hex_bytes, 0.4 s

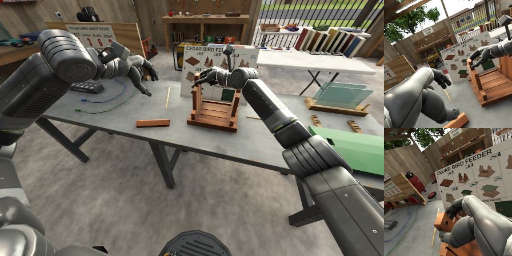R 25 279 588, -87 43 25, 28 0 96, 31, tips 15 23 124, 24 70 125, 6 70 125, -10 43 56, -22 42 51. L -146 218 428, 34 90 28, -16 34 -93, 54, tips 15 -12 124, 24 -81 125, 6 -81 126, -10 -40 66, -22 -39 59. Base. Head 16 40. Camera 480, -2 71 70, 100 3 0

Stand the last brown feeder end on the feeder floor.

7AE7F98277EB7FC814D3C81280A7F7800800800800800800800800800800800800800800800800800800711800800800800800800800800800800800800800800800800800800800800
